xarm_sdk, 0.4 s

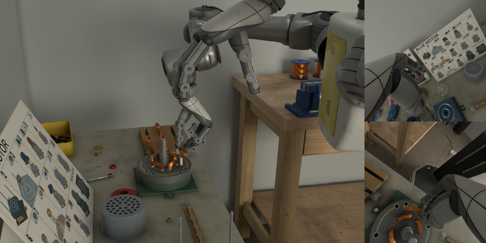R 481 -20 103, 37 15 -92, -86 -32 -40, 3, tips 17 40 135, 26 60 135, 6 60 136, -11 47 60. L 368 351 375, 0 0 -100, -92 -39 0, 104, tips 9 10 133, 25 -112 135, 6 -113 135, -11 -113 131. Base. Camera 321 1020 566, 15 -92 -35, -99 -16 0
right.set_servo_cartesian([481.4, -20.0, 103.4, -156.4, 0.6, -69.5])
right.set_gripper_position(27)
right.move_thumb(16.8, 40.2, 134.5)
right.move_index(25.9, 59.7, 135.3)
right.move_middle(6.3, 59.6, 135.6)
right.move_ring(-10.8, 47.0, 60.3)
left.set_servo_cartesian([367.7, 350.6, 374.7, 179.9, 0.0, -67.1])
left.set_gripper_position(850)
left.move_thumb(8.8, 9.9, 133.1)
left.move_index(24.9, -112.5, 134.8)
left.move_middle(6.5, -112.6, 135.3)
left.move_ring(-11.4, -113.3, 131.3)
base.move(0.0, 0.0, 0.0)

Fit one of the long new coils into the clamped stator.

right.set_servo_cartesian([479.7, -20.9, 102.0, -156.0, 0.4, -69.3])
right.set_gripper_position(0)
right.move_thumb(16.8, 53.3, 129.4)
right.move_index(24.4, 53.1, 132.8)
right.move_middle(6.1, 54.3, 133.2)
right.move_ring(-10.8, 46.3, 60.7)
left.set_servo_cartesian([367.7, 350.6, 374.6, 179.9, 0.1, -67.1])
base.move(0.0, -0.1, 0.0)
